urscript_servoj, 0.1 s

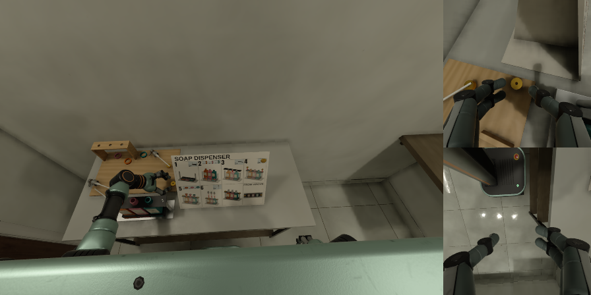R joints -58 31 134 17 -72 22, 129 -303 957, 0 0 -100, 100 0 0, 59, tips 0 -39 145, 12 38 146, -12 38 146. L joints 4 16 68 53 -62 -9, 476 254 862, 28 -49 -82, -95 -26 -17, 36, tips 0 27 145, 12 -26 146, -12 -26 146. Torso joints 935. Base. Camera 122 -4 1685, 56 -3 -83, -5 -100 0
servoj([-1.0127, 0.5473, 2.3338, 0.2893, -1.2643, 0.3875]) # right
rq_move(135) # right
set_thumb([0.000, -0.039, 0.145]) # right
set_index([0.012, 0.038, 0.146]) # right
set_middle([-0.012, 0.038, 0.146]) # right
servoj([0.0652, 0.2834, 1.1785, 0.9261, -1.0819, -0.1518]) # left
rq_move(181) # left
set_thumb([0.000, 0.027, 0.145]) # left
set_index([0.012, -0.026, 0.146]) # left
set_middle([-0.012, -0.026, 0.146]) # left
set_torso([0.935])
set_base([0.000, 0.000, 0.0000])

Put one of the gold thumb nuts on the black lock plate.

rq_move(133) # right
set_index([0.012, 0.039, 0.147]) # right
set_middle([-0.012, 0.039, 0.147]) # right
servoj([0.0674, 0.2810, 1.1725, 0.9245, -1.0796, -0.1545]) # left
rq_move(180) # left
set_thumb([0.000, 0.028, 0.146]) # left
set_middle([-0.012, -0.026, 0.147]) # left
